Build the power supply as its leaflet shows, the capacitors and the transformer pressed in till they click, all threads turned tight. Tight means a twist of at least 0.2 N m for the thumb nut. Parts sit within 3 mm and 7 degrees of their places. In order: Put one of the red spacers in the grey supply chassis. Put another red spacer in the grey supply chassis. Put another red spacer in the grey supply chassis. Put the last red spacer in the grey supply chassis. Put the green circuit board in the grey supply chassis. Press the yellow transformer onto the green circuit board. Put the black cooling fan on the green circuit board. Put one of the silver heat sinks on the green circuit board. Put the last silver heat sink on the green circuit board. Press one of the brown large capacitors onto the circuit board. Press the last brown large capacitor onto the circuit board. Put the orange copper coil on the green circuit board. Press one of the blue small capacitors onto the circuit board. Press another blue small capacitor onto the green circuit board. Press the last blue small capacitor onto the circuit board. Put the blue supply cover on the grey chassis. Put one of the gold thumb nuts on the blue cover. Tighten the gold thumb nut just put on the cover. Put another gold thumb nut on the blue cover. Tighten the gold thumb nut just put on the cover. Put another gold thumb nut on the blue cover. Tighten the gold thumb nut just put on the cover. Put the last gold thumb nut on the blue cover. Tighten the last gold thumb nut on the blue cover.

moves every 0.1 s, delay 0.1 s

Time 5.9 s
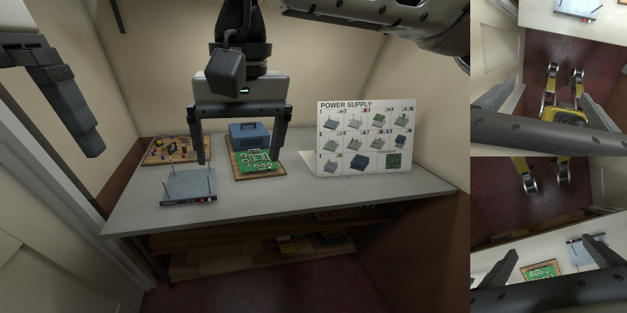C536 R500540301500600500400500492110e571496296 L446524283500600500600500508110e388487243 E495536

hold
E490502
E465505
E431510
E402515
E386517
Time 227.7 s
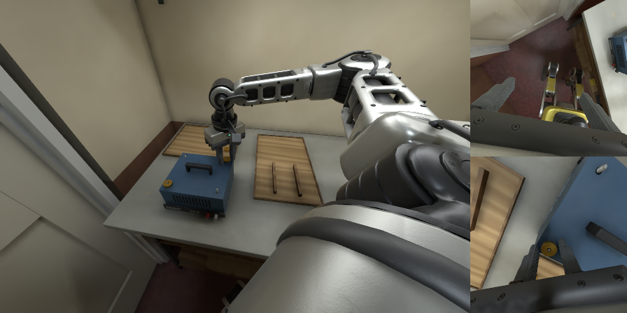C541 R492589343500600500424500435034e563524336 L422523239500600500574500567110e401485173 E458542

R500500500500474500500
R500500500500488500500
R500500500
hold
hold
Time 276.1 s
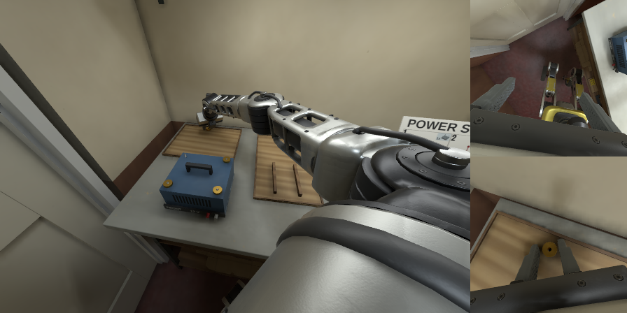C541 R464607423476581554591500541032e518544337 L422523239500600500574500567110e401485173 E458542

hold
hold
R500500500500500500468
hold
R500500500
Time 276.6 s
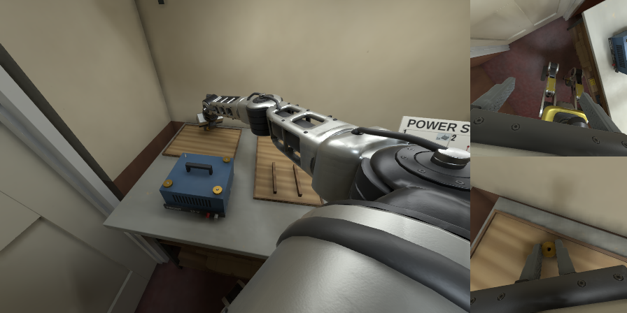C541 R464607423476581554591500541023e518545337 L422523239500600500574500567110e401485173 E458542

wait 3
R500496500
R499489500
R499472500
R500456499500499500500
R500448491500496500500
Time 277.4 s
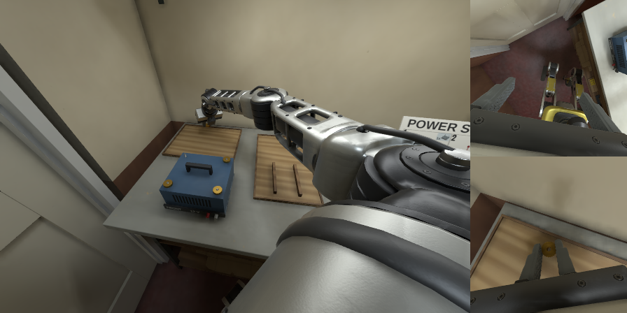C541 R463599423476581554591500541023e520541338 L422523239500600500574500567110e401485173 E458542

R499451480500492500500e534467507 Le499500500
R498467466500485500500
R497484452499479500500
R497495442499475500500
R496497433499470500500
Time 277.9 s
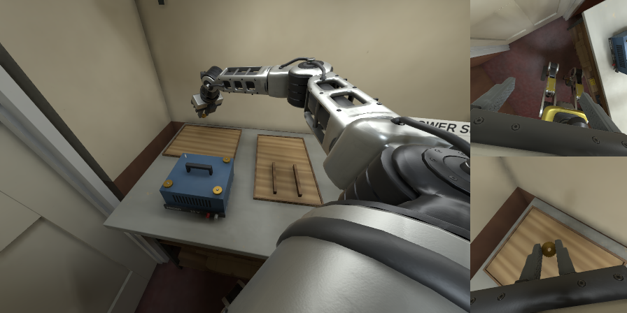C541 R462581406463581546578500562023e540528341 L422523239500600500574500567110e400485173 E458542

R496500426499467500500
R496501423500466500500
R497501422499466500500
R498501424499467500500
R498501434499471500500
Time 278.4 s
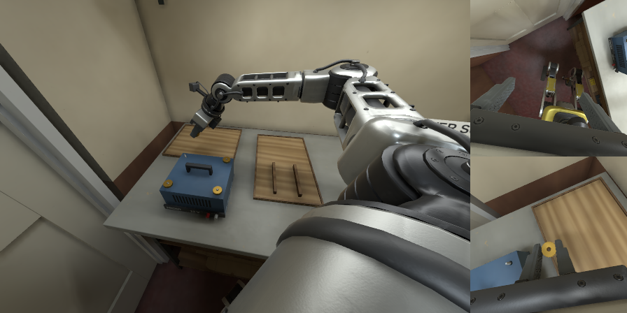C541 R461581367444581518531500595023e560529338 L422523239500600500574500567110e400485173 E458542

R499501452499479500500e507499497
R499501470499487500500
R499501487
R499501496500498500500
R500500500
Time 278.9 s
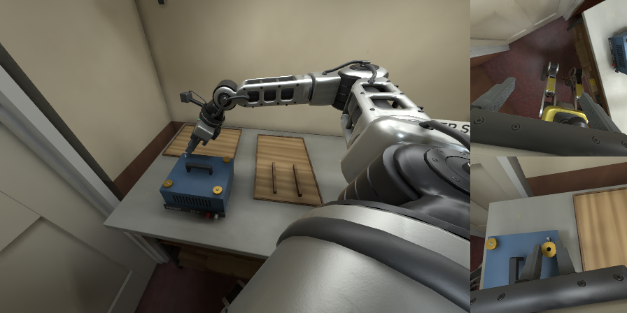C541 R461581349441581502504500600023e564529336 L422523239500600500574500567110e400485173 E458542

hold
R497500500
R490500500
R485501500
R486505500
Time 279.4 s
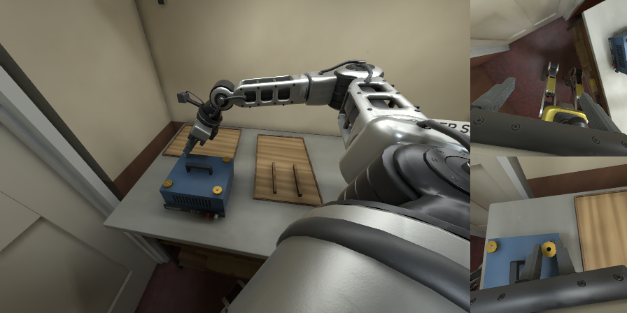C541 R459581349441581502504500600023e562529337 L422523239500600500574500567110e400485173 E458542

R490507500
R495505500
hold
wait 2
R500502500
R500504500
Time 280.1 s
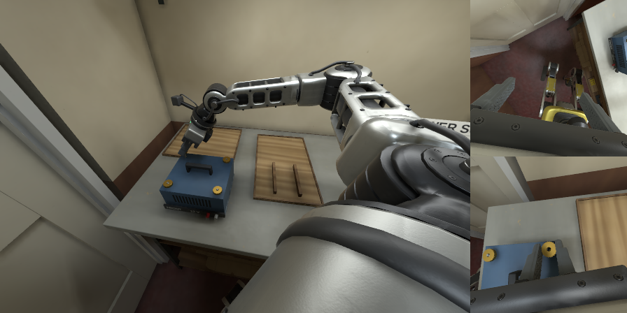C541 R455583349441581502504500600023e558529338 L422523239500600500574500567110e400485173 E458542

R500506500
R500506500
R500506500
R500500500
hold
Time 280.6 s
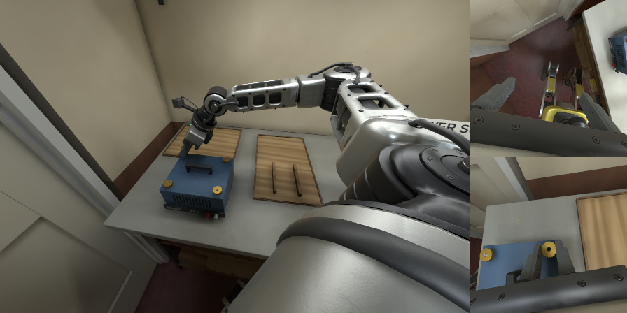C541 R455585349441581502504500600023e558530338 L422523239500600500574500567110e400485173 E458542

hold
hold
hold
hold
R501496500
R504492500
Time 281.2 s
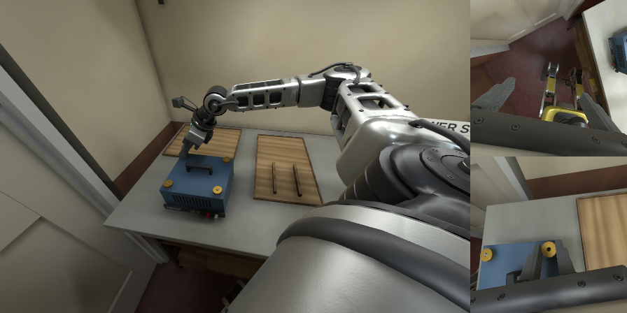C541 R455585349441581502504500600023e558530338 L422523239500600500574500567110e400485173 E458542

R513490500
R519492499499499500500
R514496499
hold
R500501500500500500500
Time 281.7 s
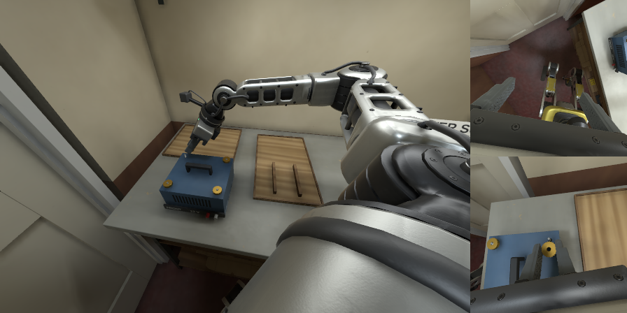C541 R461581349441581501503501600023e564529336 L422523239500600500574500567110e400485173 E458542

hold
R499500500
R493500500
R486501501
R485504501
R489507500
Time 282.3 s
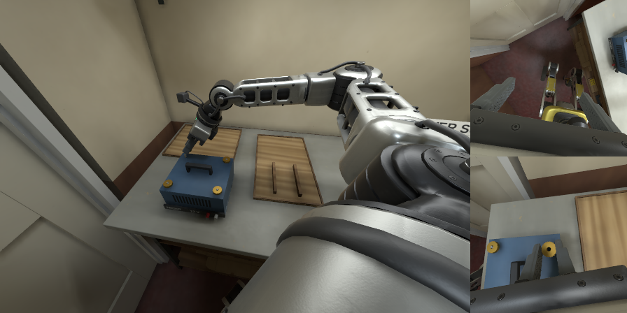C541 R458581349441581501503501600023e561529337 L422523239500600500574500567110e400485173 E458542

R494505500
hold
R500500500
hold
hold
R500502500
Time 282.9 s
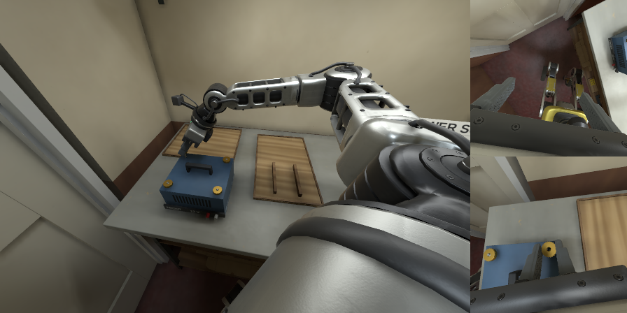C541 R455583349441581501503501600023e558530338 L422523239500600500574500567110e400485173 E458542

R500505500
R500506500
R500506500
R500507500
R500500500
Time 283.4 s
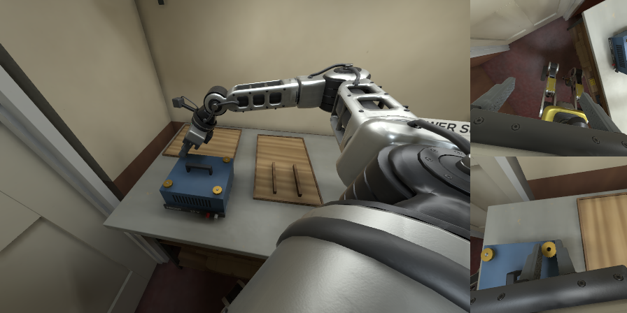C541 R454585349441580501503500600023e558530338 L422523239500600500574500567110e400485173 E458542

hold
hold
hold
hold
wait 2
R502496500
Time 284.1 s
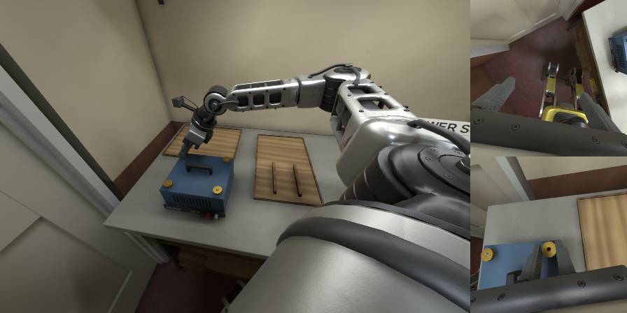C541 R455584349441581501503501600023e558530338 L422523239500600500574500567110e400485173 E458542

R505492500
R513491500501501500500
R518493500
R514496499
hold
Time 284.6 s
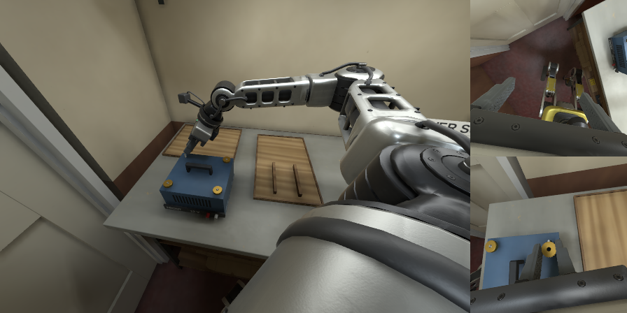C541 R460581349441581503504500600023e563530337 L422523239500600500574500567110e400485173 E458542

R500500500
hold
hold
hold
R492500500
R486501501
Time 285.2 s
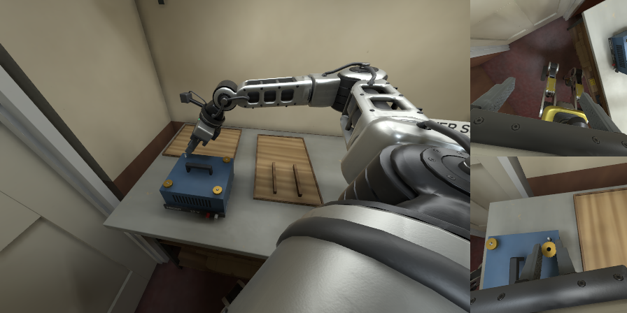C541 R460581349441581502504500600023e564530336 L422523239500600500574500567110e400485173 E458542

R485504501
R489507500
R494505500
R498502500
hold
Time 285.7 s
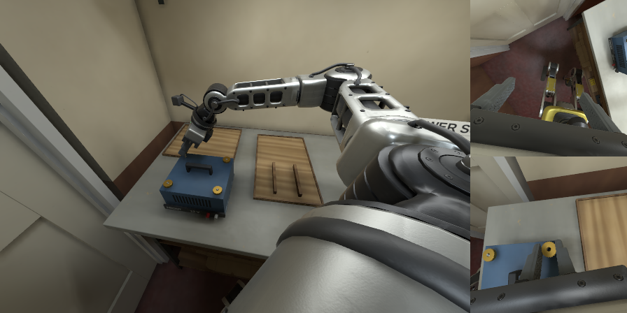C541 R455583349441581502504500600023e558530338 L422523239500600500574500567110e400485173 E458542

hold
R500501500
R500504500
R500506500
R501506500
R501505500
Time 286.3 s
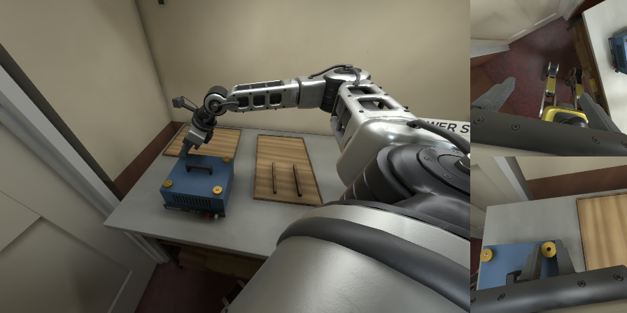C541 R455585349441581502504500600023e558531338 L422523239500600500574500567110e400485173 E458542

R500506501
R500506500
R500505500
hold
hold
R500500500
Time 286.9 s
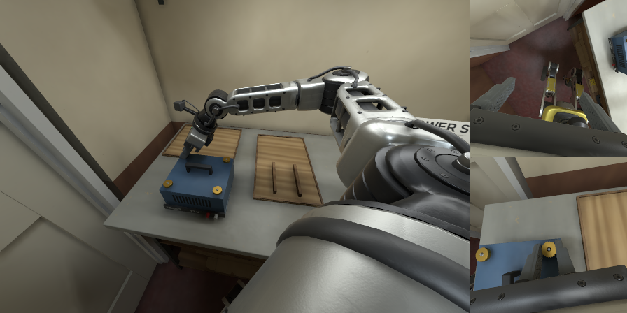C541 R455587349441581502504500600023e558532338 L422523239500600500574500567110e400485173 E458542

hold
hold
hold
R500500500500500500511
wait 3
R500501500500496498500
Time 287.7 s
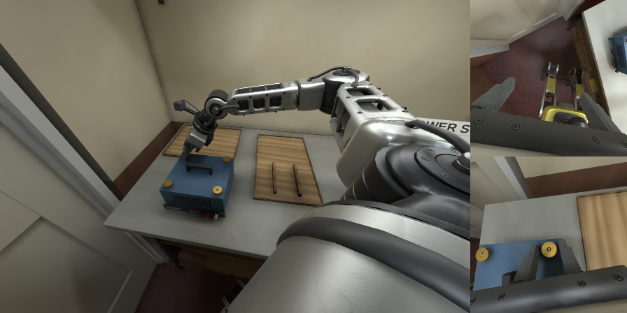C541 R455587349441581502504500600034e558532338 L422523239500600500574500567110e400485173 E458542

R500503500501483492500
R500503499502469486500
R499502498504460483500
R500502497507454482500
R501502498511450483500
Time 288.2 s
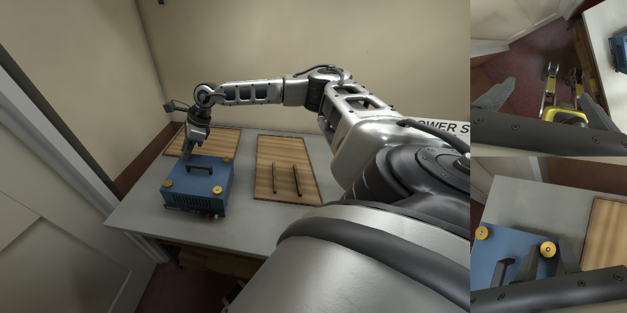C541 R455588349459590485465500594034e548531340 L422523239500600500574500567110e400485173 E458542

R502502499514450484500
R503502501517450487500e467487497
R503501503519450491500
R502500503516450495500
R500501501508450499500
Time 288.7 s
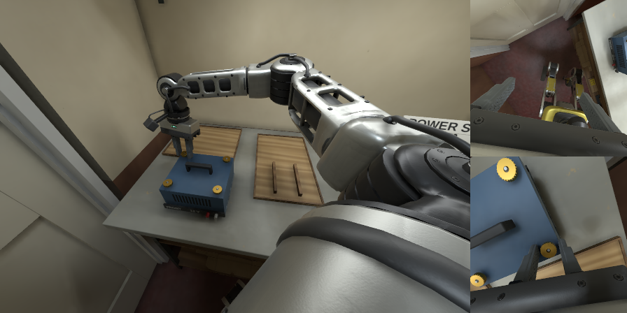C541 R456588349497600493404500529034e528526340 L422522239500600500574500568110e401485173 E458542

R500501500502450500500
R500500500500450500500
R500500500500457500500
R500500500500470500500
R500500500500483500500
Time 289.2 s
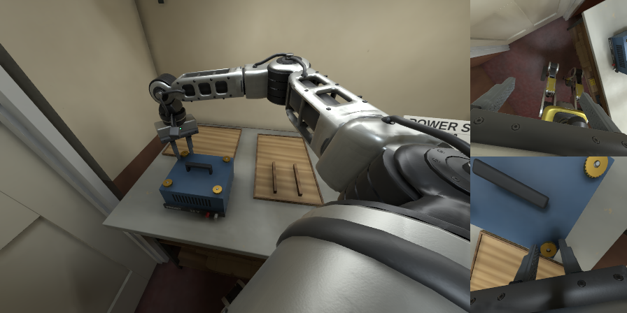C541 R456588349501600500417500444034e527526340 L422522239500600500574500567110e401485173 E458542

R500500500500493500500
hold
hold
R500500500500523500466e499497500
R500500500500546500500
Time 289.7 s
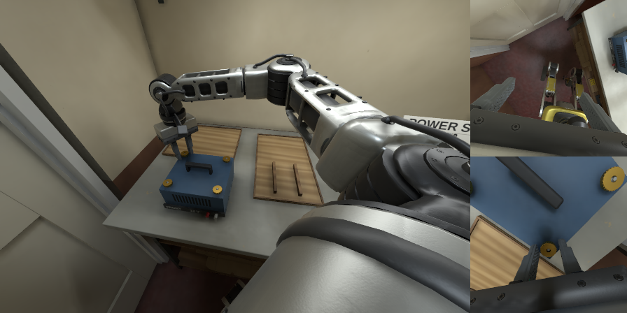C541 R456588349501600500427501432034e527526340 L422522239500600500574500567110e401485173 E458542

R500500500500556500500
R500500500500557500500
R500500500500557500500e499497500
R500500500501556500500
R500500500501556500500
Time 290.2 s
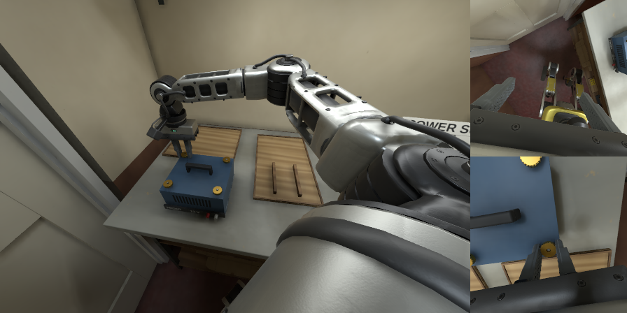C541 R456590349501600499402501520024e527526340 L422523239500600500574500567110e400485173 E458542

R500500500500557500500
R500500500500557500500
R500500500501557500500e500494499
R500500500501556500500
R500500500500556499500
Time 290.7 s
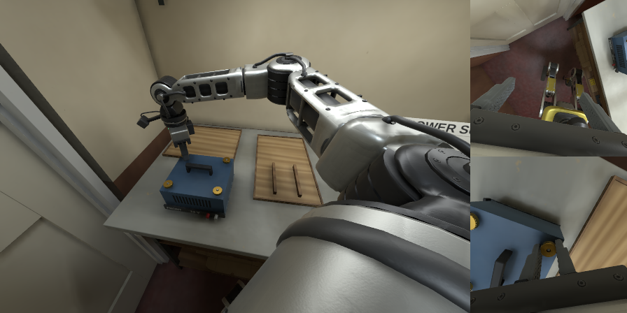C541 R456589349500600500468501595024e527525340 L422523239500600500574500568110e400485173 E458542

R500500500500557500500
R500500500501557500500
R500500500501556500500
R500500500500556499500
R500500500500557499500
